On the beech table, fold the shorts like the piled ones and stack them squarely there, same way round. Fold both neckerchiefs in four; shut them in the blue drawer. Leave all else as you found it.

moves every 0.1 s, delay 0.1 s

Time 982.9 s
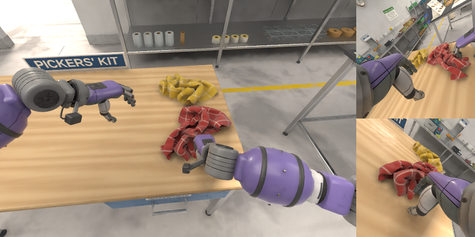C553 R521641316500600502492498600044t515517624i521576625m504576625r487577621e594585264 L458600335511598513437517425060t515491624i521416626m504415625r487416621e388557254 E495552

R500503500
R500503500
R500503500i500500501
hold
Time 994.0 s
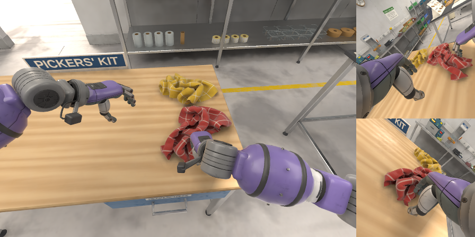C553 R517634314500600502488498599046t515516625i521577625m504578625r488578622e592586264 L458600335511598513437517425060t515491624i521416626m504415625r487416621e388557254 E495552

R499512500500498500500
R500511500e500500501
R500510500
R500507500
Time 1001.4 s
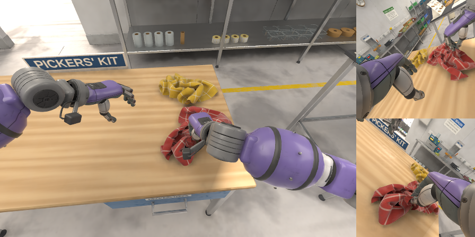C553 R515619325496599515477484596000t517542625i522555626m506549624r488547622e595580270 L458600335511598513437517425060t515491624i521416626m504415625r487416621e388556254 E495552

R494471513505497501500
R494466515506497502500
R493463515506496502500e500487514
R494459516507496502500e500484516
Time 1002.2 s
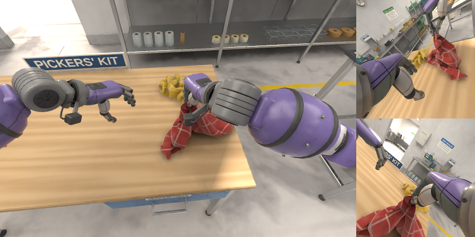C553 R510592337490595530469468590000t517542625i522555626m506549624r488547622e594571280 L458600335511598513437517425060t515491624i521416626m504415625r487416621e388557254 E495552

R493456511509496504500
R492456509509495504500e500484512
R492455508509495504500
R493455508509495504500
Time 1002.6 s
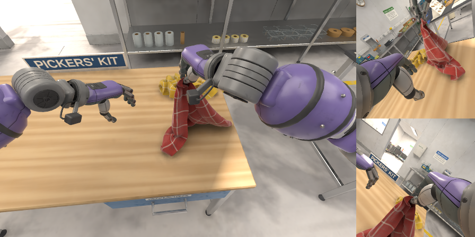C553 R507571342482589542465454582000t516542625i522555626m506549624r488547622e593566285 L458600335511598513437517425060t515491624i521416626m504415625r487416621e388557254 E495552

R492455508509495504500
R492455507509495505500
R493455506509495505500
R494457506508496505500
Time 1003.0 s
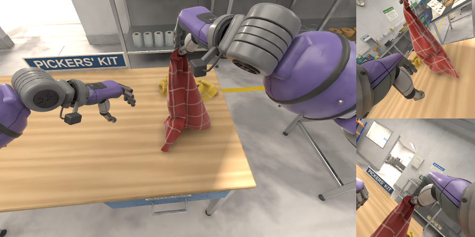C553 R503551346473582551463442572000t516542625i522555626m506549624r488547622e592560289 L458600335511598513437517425060t515491624i521416626m504415625r487416621e388557254 E495552

R495455506508496505500e498483509
R495456505509495505500i497474487e499483508
R495455505509495506500e498485507
R496456505509495506500
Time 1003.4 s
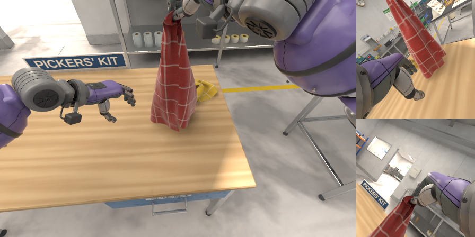C553 R500532348464573558462431562000t516542625i522555626m506549624r488547622e591553293 L458600335511598513437517425060t515491624i521416626m504415625r487416621e388557254 E495552

R496454504509496506500
R496456504508496506500
R496458503508496506500
R497461503508496505500
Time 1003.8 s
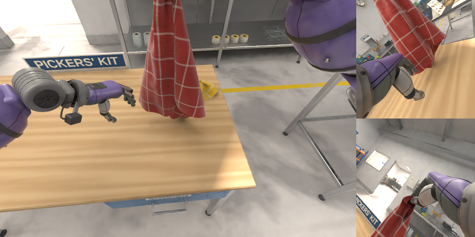C553 R498514350454562564465422551000t516542625i522555626m506549624r488547622e589548297 L458600335511598513437517425060t515491624i521416626m504416625r487416621e388557254 E495552

R497466503507496505500
R498470502506497504500
R498475502505498504500
R499480501504498503500
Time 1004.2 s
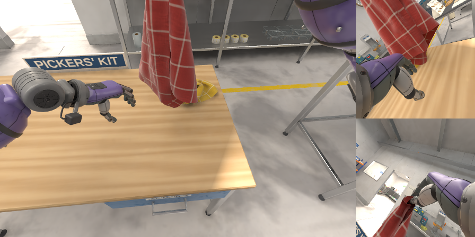C553 R497498352447552567468415541000t516542625i522555626m506549624r488547622e586543299 L458600335511598513437517425060t515491624i521416626m504415625r487416621e388557254 E495552

R499485501503498502500
R500492500e502494500
hold
hold
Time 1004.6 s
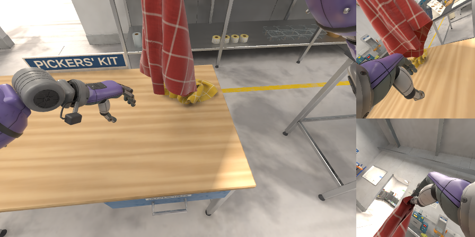C553 R496492352444548568469412537000t516542625i522555626m506549624r488547622e585541300 L458600335511598513437517425060t515491624i521416626m504415625r487416621e388557254 E495552

R500500500
hold
hold
hold
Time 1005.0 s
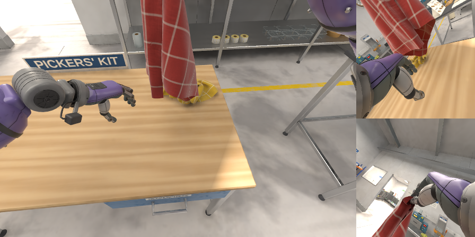C553 R496492352444548568470412537000t516542625i522555626m506549624r488547622e586540300 L458600335511598513437517425060t515491624i521416626m504415625r487416621e388557254 E495552

hold
hold
hold
hold
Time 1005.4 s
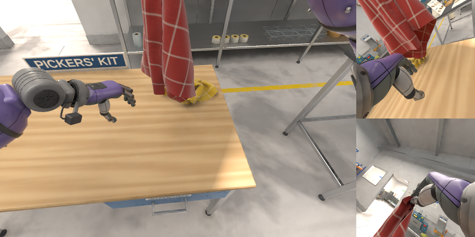C553 R496492352444548568470412537000t516542625i522555626m506549624r488547622e586540300 L458600335511598513437517425060t515491624i521416626m504415625r487416621e388557254 E495552

hold
hold
hold
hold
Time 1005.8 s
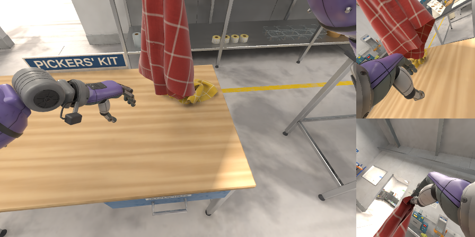C553 R496492352444548568470412537000t516542625i522555626m506549624r488547622e586540300 L458600335511598513437517425060t515491624i521416626m504415625r487416621e388557254 E495552

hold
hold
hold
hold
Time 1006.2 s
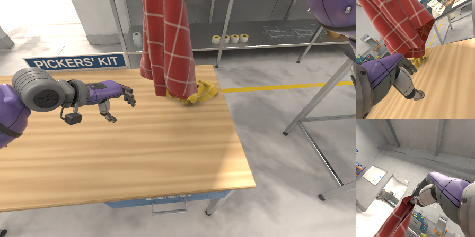C553 R496492352444548568470412537000t516542625i522555626m506549624r488547622e586541300 L458600335511598513437517425060t515491624i521416626m504415625r487416621e388557254 E495552

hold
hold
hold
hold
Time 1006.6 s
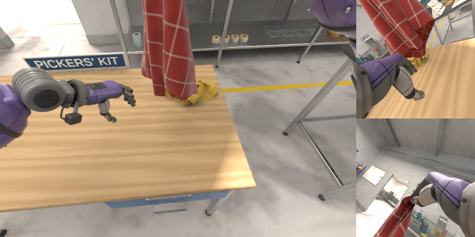C553 R496492352444548568470412537000t516542625i522555626m506549624r488547622e586541300 L458600335511598513437517425060t515491624i521416626m504416625r487416621e388557254 E495552

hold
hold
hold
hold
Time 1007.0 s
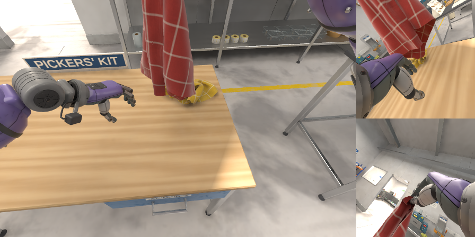C553 R496492352444548568470412537000t516542625i522555626m506549624r488547622e586541300 L458600335511598513437517425060t515491624i521416626m504415625r487416621e388557254 E495552

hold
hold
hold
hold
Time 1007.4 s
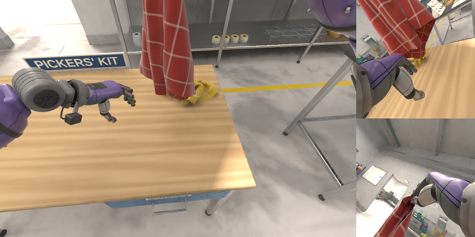C553 R496492352444548568470412537000t516542625i522555626m506549624r488547622e586541300 L458600335511598513437517425060t515491624i521416626m504415625r487416621e388557254 E495552

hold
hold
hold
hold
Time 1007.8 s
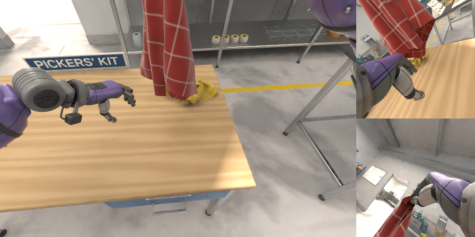C553 R496492352444548568470412537000t516542625i522555626m506549624r488547622e586541300 L458600335511598513437517425060t515491624i521416626m504415625r487416621e388557254 E495552

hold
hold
Le498492502
Le495483505
Le494477506
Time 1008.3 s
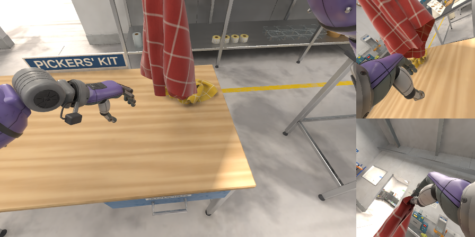C553 R496492352444548568470412537000t516542625i522555626m506549624r488547622e586541300 L458600335511598513437517425060t515491624i521416626m504415625r487416621e388556255 E495552

Le496478506
Le497478506
Le498478507
Le499479507
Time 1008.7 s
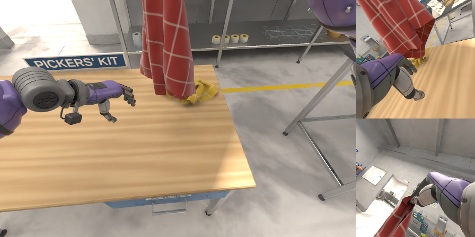C553 R496491352444548568470412537000t516542625i522555626m506549624r488547622e586540300 L458600335511598513437518425060t515491624i521416626m504415625r487416621e386546257 E495552

Le500479507
Le500479507
Le501480507
Le502479507
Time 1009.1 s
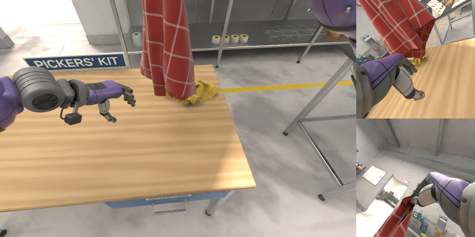C553 R496491352444548568470412537000t516542625i522555626m506549624r488547622e586540300 L458600335511598513437518425060t515491624i521416626m504415625r487416621e385537260 E495552

Le503478508
Le504478508
Lt500498500r500501500e505479508
R500499500500500501500 L500499500500499499500t500495500i500504500m500505500r500505500e504484505
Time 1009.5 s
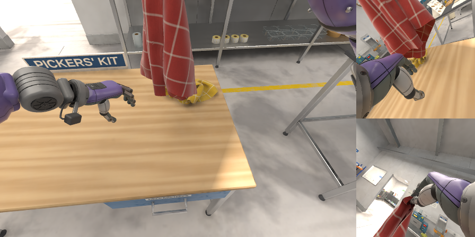C553 R496491352444548568470412537000t516542625i522555626m506549624r488547622e586540300 L458600335511598513437517425060t515491624i521416626m504416625r487416621e386528263 E495552

R500501500499501502500 L500501499500498498500
R500500500499502502500 L500500499500498497500i500504500
R500500500498502502500 L500500499500497496500t500495500m500501500
R500499500498503503500 L501498499501497495500t501487499i500507500m500503500
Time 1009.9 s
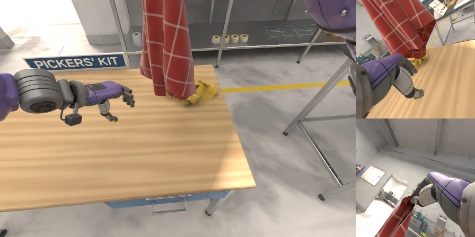C553 R496492352444547568472412538000t516542625i522555626m506549624r488547622e585541300 L458600335514598514439519423052t515486624i521419626m504420625r487420621e387526264 E495552

R500499500497503504500 L501499498501496495500t500501500i500501500m500501500
R500500500497504504500 L501499498501495494500t500504500
R500500500497504504500 L501499498501495493500m500499500
R500500500497504505500 L501499498501494492500
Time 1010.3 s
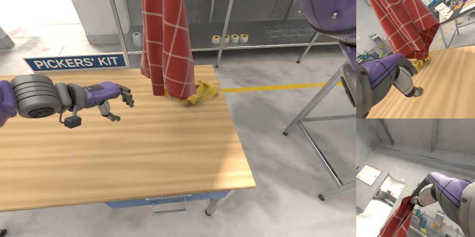C553 R496491352444547568478412543000t516542625i522555626m506549624r488547622e583542301 L458599334520597516445525420046t515483624i521422626m504422625r487420621e385530260 E495552

R501499500496505506500 L501499498501493491500
R501499500495505506500 L501499497502493491500
R500499500495506506500 L501499497502493490500
R499499500495506507500 L501499497502492489500
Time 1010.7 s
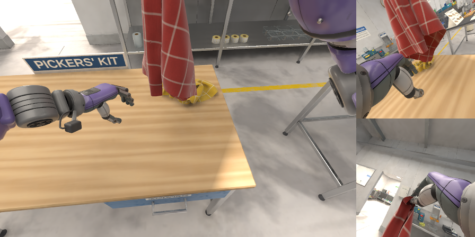C553 R497491352445547569488414549000t517542625i522555626m506548624r488547622e579544302 L459599333530593520456532416049t515485624i521421626m504421625r487420621e383537255 E495552

R500499500495506507500 L501498497502492489500
R501499501495506507500 L502499497502492489500
R501499501495506507500 L502499497501492489500
R500500500495506507500 L502499497501492489500
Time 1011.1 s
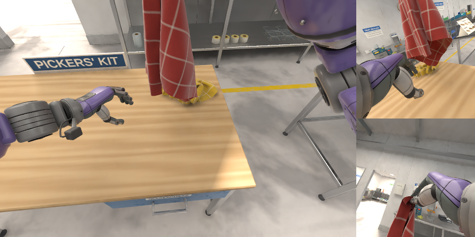C553 R497491353447547570501417556000t517542625i522555626m506548624r488547622e574544304 L460598333542587527472540413049t515485624i521421626m504421625r487420621e382545249 E495552

R500499500495506506500 L502498497502492489500
R500499500495506506500 L502499497502492489500
R500499500495506507500 L502500497502491489500
R500499500495506507500 L502500497501491489500e504519487
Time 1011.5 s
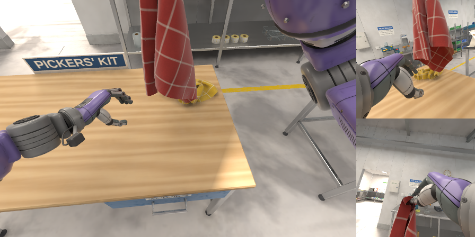C553 R497490353448547571514422561000t517542625i522555626m506548623r488547622e569544306 L462597331552579534489545411049t515485624i521421626m504421625r487420621e382554242 E495552

R500499501495506507500 L502499496501492489500
R500499501495506507500 L503499497502492489500
R500499500495506507500 L503500497502492489500
R501499500495507507500 L502499497502492489500
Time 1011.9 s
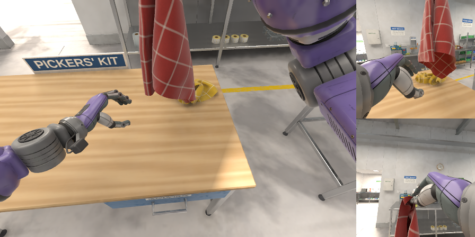C553 R497490353449547572527429565000t517542625i522555626m506548623r488547622e563543307 L463596330559569542507547412049t515485624i521421626m504421625r487420621e384562236 E495552

R501499500495507507500e490493503 L502499496502492489500
R500499500495506507500 L503499496501491489500
R500499500495506507500 L503500497501491489500
R500499500494506507500 L503499497502492489500e514521487
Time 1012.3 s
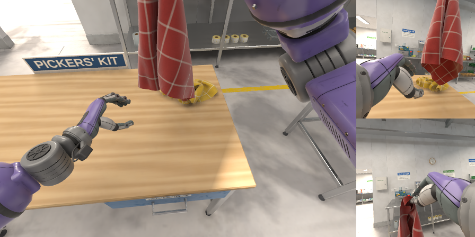C553 R497490353451547573541438567000t517542625i522555626m506548623r488547622e559541308 L464595329563558551525547415049t515485624i521421626m504421625r487420621e389571230 E495552

R500499500494506507500e491492502 L503500497502492489500
R501499501495506507500e497487502 L503499497502492489500
R501499500495506506500e501485502 L503499497502492489500
R501500501494506506500e501484502 L504500496501491489500
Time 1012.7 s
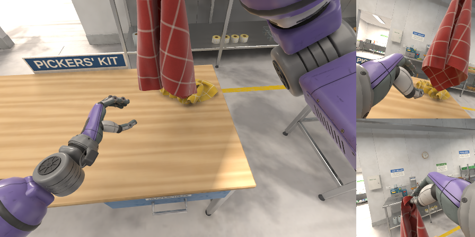C553 R497489353452548574552448567000t517542625i522555626m506548623r488547622e555538309 L465594328565546560542543421049t515485624i521421626m504421625r487420621e395580224 E495552

R500498500495506507500e501482501 L503499497501491489500
R500500500495506507500e501483500 L503499497502492490500
R500499500495506507500e501484500 L503499497502492490500
R500499500494506507500e500484500 L503499497502492489500
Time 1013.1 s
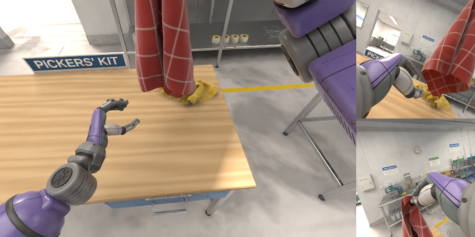C553 R498489353454549574563459566000t517542625i522555626m506548623r488547622e556531310 L466593327563535569558537428049t515485624i521421626m504421625r487420621e405589217 E495552

R501499501494506507500e499485500 L504500496501492489500
R500498500495505507500e508475498 L504499497501492489500
R500499500495506507500e517465496 L504499497502491489500
R502499500495506507500e516462493 L504499497502491489500
